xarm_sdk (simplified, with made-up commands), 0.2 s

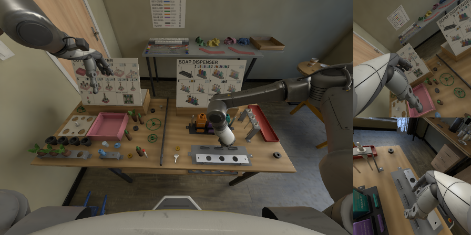R 458 -248 112, 35 -3 -94, -75 -61 -26, 37, tips 13 14 134, 16 88 136, 7 47 80, -11 43 71. L 538 286 425, 0 0 -100, -100 0 0, 104, tips 9 10 133, 25 -112 135, 6 -113 135, -11 -113 131. Base. Head 0 50. Camera 133 1 687, 64 0 -77, 0 -100 0
right.set_servo_cartesian([457.9, -248.0, 111.9, -164.7, -13.6, -54.3])
right.set_gripper_position(306)
right.move_thumb(12.6, 14.0, 133.9)
right.move_index(15.8, 87.5, 135.7)
right.move_middle(6.8, 47.4, 80.1)
right.move_ring(-10.8, 43.0, 71.1)
left.set_servo_cartesian([537.8, 285.6, 424.9, 179.9, -0.1, -90.0])
left.set_gripper_position(850)
left.move_thumb(8.8, 9.9, 133.1)
left.move_index(24.9, -112.5, 134.8)
left.move_middle(6.5, -112.5, 135.3)
left.move_ring(-11.4, -113.2, 131.3)
base.move(0.0, 0.0, 0.0)
head.move(0.0, 50.1)

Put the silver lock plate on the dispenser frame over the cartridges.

right.set_servo_cartesian([421.4, -252.7, 122.7, -170.6, -4.4, -71.2])
right.set_gripper_position(305)
right.move_thumb(12.1, 14.3, 133.8)
right.move_middle(6.8, 47.5, 80.2)
right.move_ring(-10.8, 43.7, 70.8)
left.set_servo_cartesian([537.8, 285.9, 424.9, 179.9, -0.1, -90.0])
base.move(0.0, 0.1, 0.0)
head.move(0.1, 50.0)
